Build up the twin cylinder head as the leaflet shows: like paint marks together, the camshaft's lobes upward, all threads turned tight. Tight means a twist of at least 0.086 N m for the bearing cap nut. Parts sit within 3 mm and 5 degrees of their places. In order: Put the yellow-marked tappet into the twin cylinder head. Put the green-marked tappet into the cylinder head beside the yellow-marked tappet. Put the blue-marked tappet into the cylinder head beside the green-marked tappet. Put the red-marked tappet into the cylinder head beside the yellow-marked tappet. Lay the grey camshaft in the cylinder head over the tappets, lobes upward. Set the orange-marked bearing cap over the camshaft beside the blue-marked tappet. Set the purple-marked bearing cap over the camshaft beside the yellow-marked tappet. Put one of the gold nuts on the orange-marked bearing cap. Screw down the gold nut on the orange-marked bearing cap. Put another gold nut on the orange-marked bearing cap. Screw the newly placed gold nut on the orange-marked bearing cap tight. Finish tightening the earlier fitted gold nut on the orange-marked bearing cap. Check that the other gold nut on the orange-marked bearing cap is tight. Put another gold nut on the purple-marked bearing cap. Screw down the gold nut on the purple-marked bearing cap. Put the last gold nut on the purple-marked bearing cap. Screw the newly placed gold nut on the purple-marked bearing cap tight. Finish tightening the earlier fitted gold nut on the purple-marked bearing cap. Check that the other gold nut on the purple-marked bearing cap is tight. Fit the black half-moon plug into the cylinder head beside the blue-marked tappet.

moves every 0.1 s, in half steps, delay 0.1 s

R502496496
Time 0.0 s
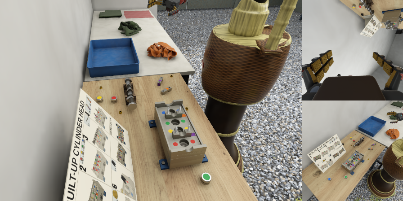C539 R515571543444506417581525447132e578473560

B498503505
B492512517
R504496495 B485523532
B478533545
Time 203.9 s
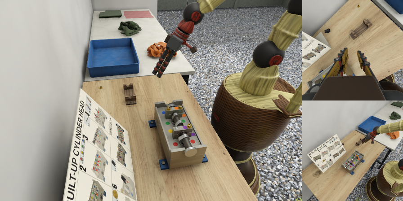C539 R513615446456590497534520592033e630494452

R470490598540444500500
R469490600540446500500
R469490600542446499500
R469490600540444498500
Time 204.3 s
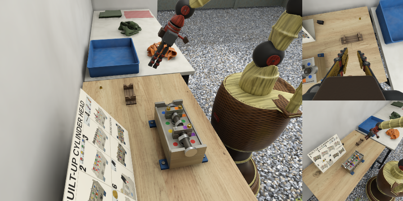C539 R507613464455589503499496600033e625495454

R470490598539444496500
R470490598539446496500
R471490593538448494500
R477492577532458494500
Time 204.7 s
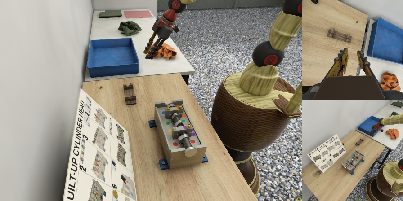C539 R500611487455589510455467583033e618496457

R483494557525468497500
R491494531514482499500
hold
hold
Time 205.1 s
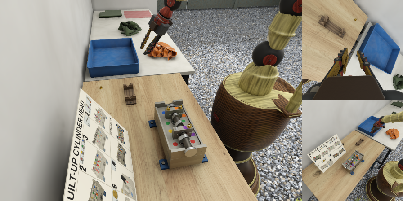C539 R496611497455588514438458567033e614497460

R503498498
hold
hold
R503498498
R502498496
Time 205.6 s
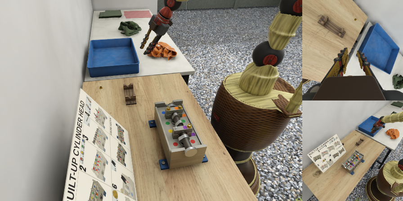C539 R496611497455588514439458567033e614497460

hold
hold
hold
B502500501
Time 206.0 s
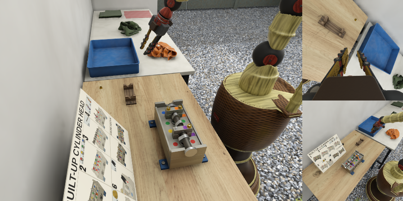C539 R496611497455588514439458567033e614497460

B507500503
B511500504
B510500503
hold
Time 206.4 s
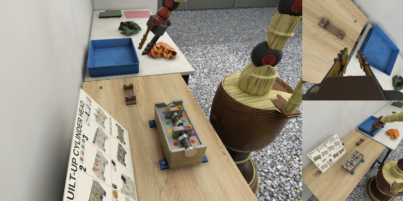C539 R493611495455588514438458566033e611497460

hold
hold
hold
hold
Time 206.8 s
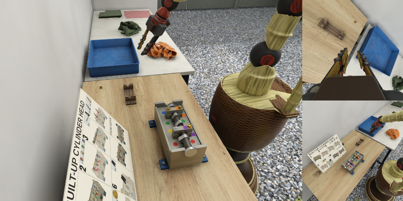C539 R493610495455588514438458566033e610497459

hold
hold
R504496499
hold
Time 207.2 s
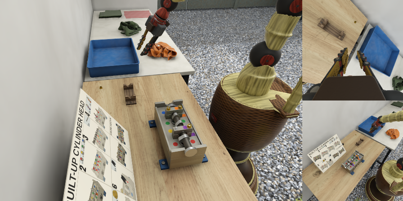C539 R492611495455588514438458566033e610497459

hold
R485508496
R462522493498500501500
R442538488498500504500
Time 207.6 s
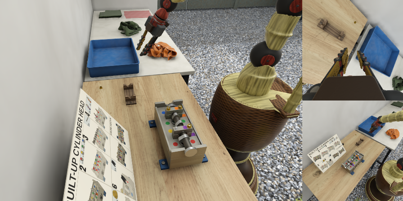C539 R490612494455588514438458566033e609497460

R428546486498498504500
R421550483498498504500
R417550484498500507500
R417550484
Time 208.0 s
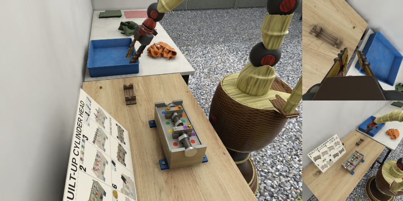C539 R474623491453588512438458567033e593503462

R418550483497498502500
R420550482496498491500
R423550482494500482500
R427546484494500475500
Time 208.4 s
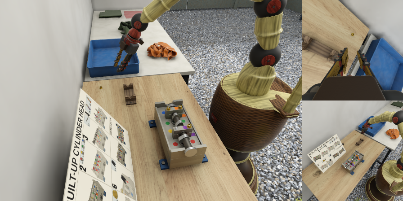C539 R456635488457590509436463568033e575514464

R435542486493500470500
R439538488494500468500
R443538487495500469500
R451534487496500474500
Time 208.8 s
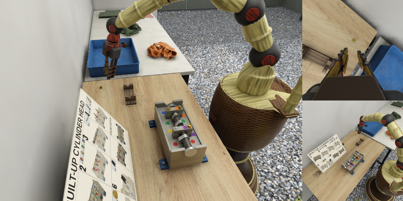C539 R442644486479598505430482569033e553530466

R459526488495500479500
R469518491495500484500
R476516495498500487500
R484512495499500491500
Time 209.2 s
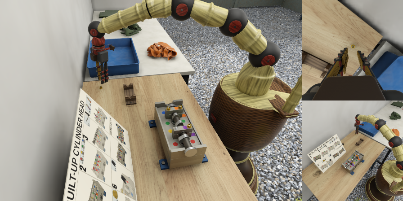C539 R433650484495600501428496570033e538551467

R488508494498500494500
hold
R502498499
R503496500500500500500
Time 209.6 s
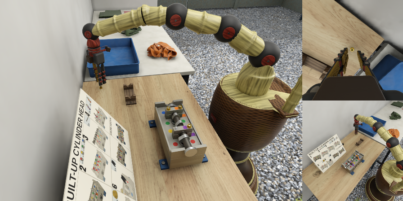C539 R430653483500600500428500570033e533561468

hold
R503498498
hold
hold
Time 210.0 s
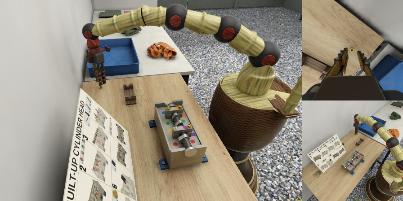C539 R430653483500600500428500570033e532562468

hold
hold
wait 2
R506494498
hold
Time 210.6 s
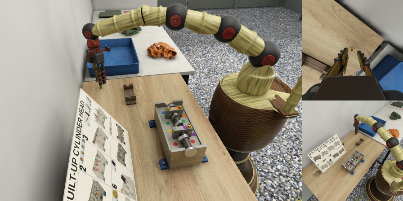C539 R430653483500600500428500570033e532561468

hold
hold
hold
R502514496500498500493
R501532492500498500492
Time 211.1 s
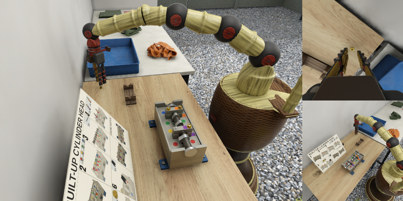C539 R430652483500600500428500570033e532561468

R501540492
R502530496
R505516496
R506502498
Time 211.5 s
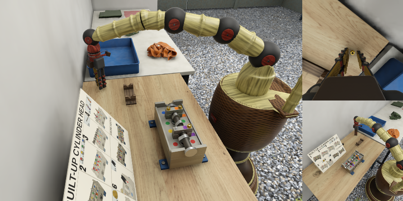C539 R430660482501600500428500569025e531565467

hold
R504496499500500500475
hold
hold
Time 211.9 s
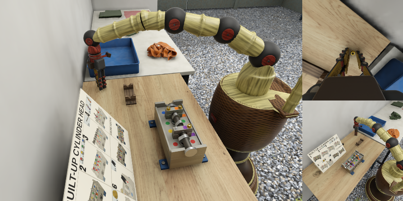C539 R430661482500600500428500569022e531565467

hold
hold
hold
hold
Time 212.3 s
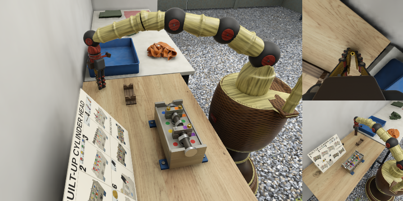C539 R430661482500600500428500569012e531565467

hold
R508472494500496503500
R512450486502492506500
R525444469502484513500
R540462453503474518500
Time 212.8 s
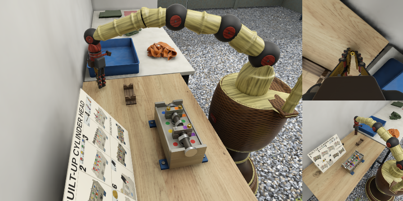C539 R431656481498600500426499567012e533559467

R552472442505468521500
R557472436507464522500
R559472432508462524500
R558472430509460526500
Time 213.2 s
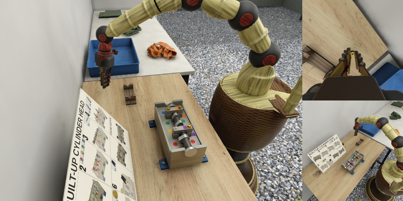C539 R440650470483598502414484549012e547537460

R558474430509460526500
R561474431509462526500
R561474431511462525500
R561472428512460523500
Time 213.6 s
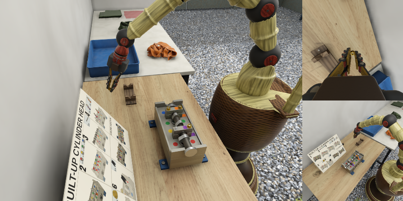C539 R452645455463593501409464521012e564521453

R564472426511458519500
R568472420513456511500
R571470418515456504500
R573470417516456501500
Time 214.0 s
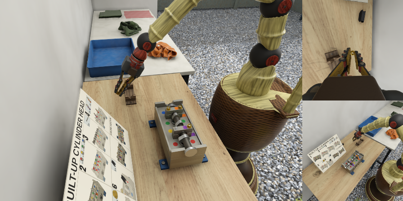C539 R466640438451587496414451489012e579512447

R575472416514456499500
R573472417515454497500
R573470417515454497500
R573470417514454499500
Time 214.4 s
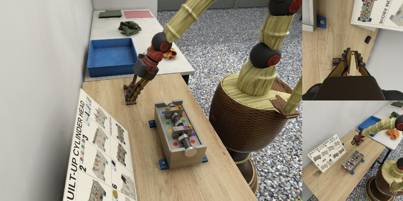C539 R481635420452587491423453456012e592506443

R571470418514454495500
R570472419515456489500
R566474424515458484500
R564476428517458480500
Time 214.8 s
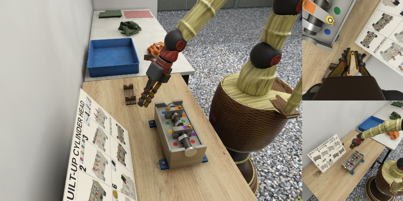C539 R496629403458590486441462428012e602502439

R562474430518460477500
R564476431517460475500
R562476432517460475500
R563476434517460475500
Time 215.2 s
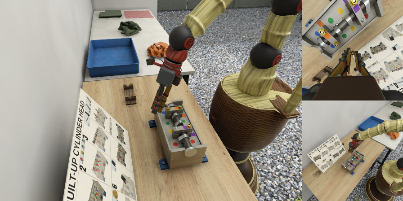C539 R509625387476596489461480410012e603500435

R558480437515462477500
R551484445513466481500
R543490457510474483500
R531498468508480487500
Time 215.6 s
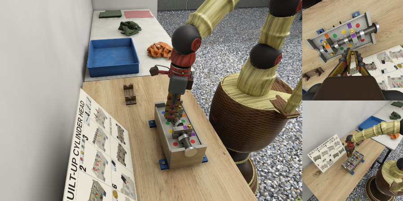C539 R521621374493600496486495401012e601501428

R520506480504486492500
R510512493502494496500
R504510499
hold
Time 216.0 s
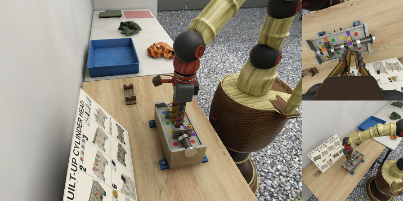C539 R526623368500600500497500400012e599502424

hold
hold
hold
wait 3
R499496506
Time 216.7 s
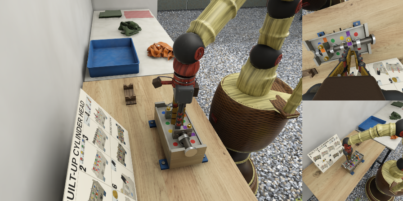C539 R526624368500600500496500400012e599503423

hold
hold
hold
hold
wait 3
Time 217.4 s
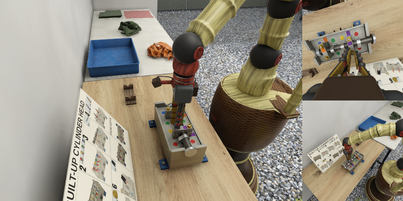C539 R526624369500600500496500400012e599503424

hold
R501502504
R501508504
R501510504
R501506502
R502502503
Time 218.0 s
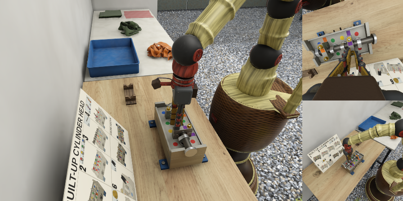C539 R525625369500600500496500400012e598503423

R502500503
hold
hold
R502500503500522500500
R502500503500550500500
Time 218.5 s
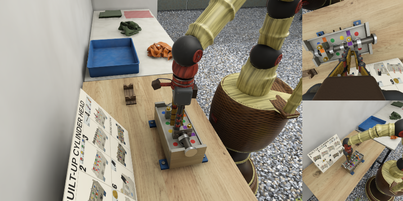C539 R525626369500600500495500400012e598503423

R501500504499578498500
R501500504499598498500
R502500503500610500500
R502500503500612500500
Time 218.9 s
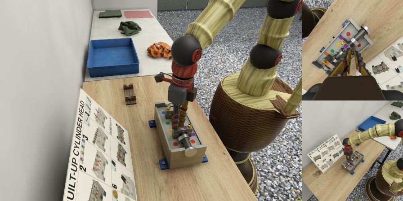C539 R525626369500600499439500421012e597503423

R502500503500612500500
R502500503500612500500
R502500503500612500500
R502500503500612500500
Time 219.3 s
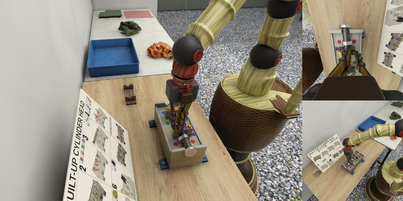C539 R526626369500600500401500490012e598503423

R502500503500612500500
R502500503500612500500
R502500503500612500500
R502500503500612500500
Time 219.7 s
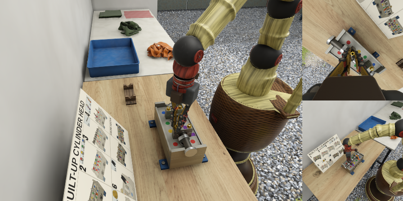C539 R526626369499600500424499565012e598503423

R502500503500614500500
R502500503498614501500
R502500503498612501500
R502498503499612498500
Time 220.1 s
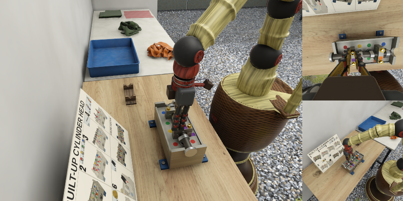C539 R526626369499600501496499600012e598503423

R502498503499612498500
R502498503500612500500
R502498503500612500500
R502498503500612500500
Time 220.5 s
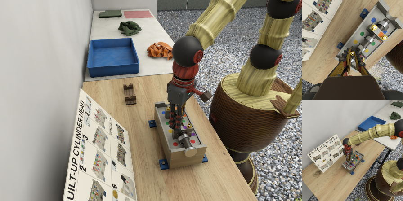C539 R526626369500600501570500571012e598503423

R501498504500612500500
R501498504500612500500
R501498504500612500500
R502498503500608500500
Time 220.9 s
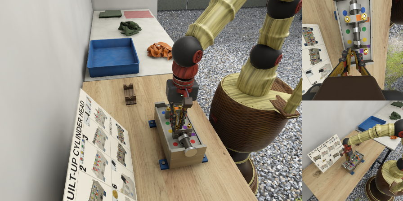C539 R526626369500600500600500498012e598503423

R502498503500590500500
R502498503500566500510
R502498503500538500508
R502498503500510500500
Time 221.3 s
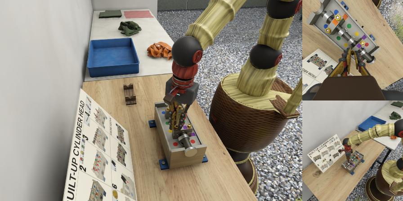C539 R526626369500600500582500443012e598503423

R502498503500470500500
R502498503500432500500
R501498504500404500500
R501498504500392500500
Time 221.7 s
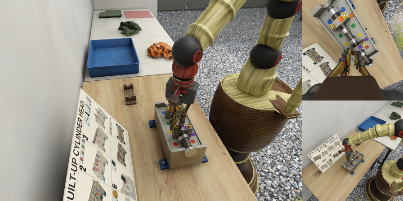C539 R526626369500600500595500470012e598503423

R501498504500388500500
R501496502500386500500
R501496502501386502500
R501496502501386502500
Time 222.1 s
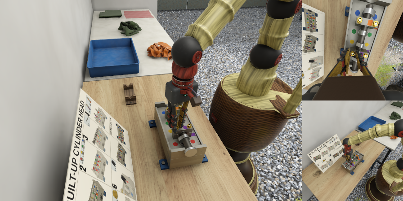C539 R526626369500600501587499550020e597504423

R501494502500388500500
R501494502500388500500
R500496503500386500500
R502498503500386500500
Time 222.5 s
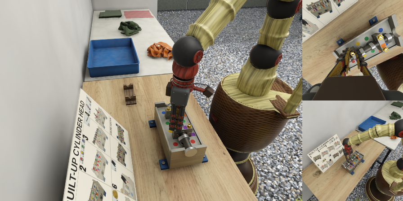C539 R525626369500600501522499598020e598503423

R502496503500388500500
R502496503500388500500
R501496502500386500500
R501498502500386500500
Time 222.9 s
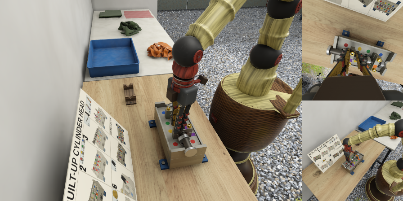C539 R526626369500600500443500582020e598503423

R500496503500386500500
R500496503500388500500
R501496502500388500500
R502496503500386500500
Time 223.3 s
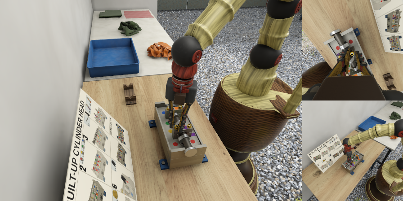C539 R525626369500600500401500513020e598503423

R502496503498386501500
R502496503498388501500
R502496503501388502500
R501496502501388502500
